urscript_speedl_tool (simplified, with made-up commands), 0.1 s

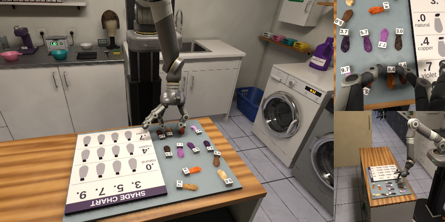R 45 552 743, 1 92 -39, -99 -4 -14, 33, tips 0 -29 176, 30 124 157, 0 27 178, -30 124 157. Base. Camera 617, 2 53 85, 100 -4 0

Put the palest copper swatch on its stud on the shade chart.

speedl(in_tool([-0.076, 0.021, -0.025, 0.08, 0.15, -0.14]), a=5)
rq_move(199)
set_thumb([0.000, 0.000, 0.000])
set_index([0.000, 0.000, 0.000])
set_middle([0.000, 0.000, 0.000])
set_ring([0.000, 0.000, 0.000])
set_base([0.000, 0.000, 0.00])
